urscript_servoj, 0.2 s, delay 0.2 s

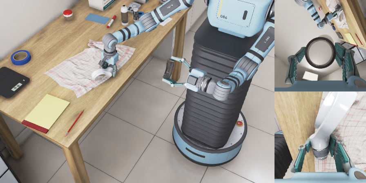R joints 26 43 59 30 -92 161, 372 -539 776, -3 -13 -99, -3 -99 13, 50. L joints 47 -14 62 77 -89 -15, 480 -123 1073, -9 -100 -4, 58 -1 -82, 85. Torso joints 331. Camera 1335 249 1946, -57 -36 -74, -51 86 -2
servoj([0.4583, 0.7426, 1.0356, 0.5197, -1.5992, 2.8180]) # right
rq_move(149) # right
servoj([0.8281, -0.2466, 1.0832, 1.3418, -1.5510, -0.2651]) # left
rq_move(75) # left
set_torso([0.331])

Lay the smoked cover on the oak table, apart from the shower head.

servoj([0.4605, 0.7362, 1.0153, 0.5131, -1.5807, 2.8108]) # right
rq_move(168) # right
rq_move(95) # left
